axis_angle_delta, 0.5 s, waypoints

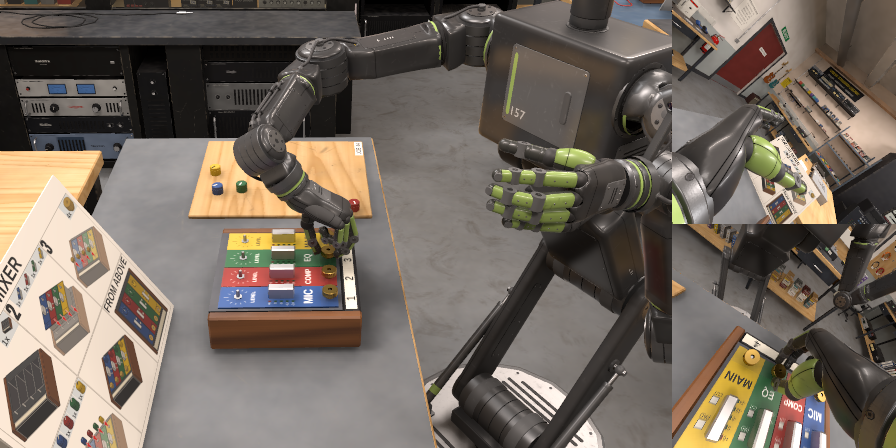R 475 -88 96, -2 0 -100, -83 56 2, 20, tips 16 28 125, 24 64 126, 6 62 125, -10 40 66, -21 39 59. L 470 257 418, 63 -77 9, -76 -64 -13, 96, tips 15 12 123, 21 -106 124, 4 -106 125, -13 -107 122, -28 -104 102. Base. Camera 1007 710 782, -47 -69 -55, -83 55 2

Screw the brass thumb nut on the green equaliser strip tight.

right position: -0.1 -0.1 0.0; rotation: -0.02 0.01 -1.00 55.9; gripper: 0.2; thumb: 0.1 1.6 -0.5; index: -0.1 -1.0 -0.2; middle: 0.0 -0.6 -0.2; ring: 0.0 0.0 -0.4; little: 0.1 0.1 -0.4
left position: -0.1 -0.2 0.1; rotation: 0.21 -0.96 -0.18 0.1
base: 0.0 0.0 0.0
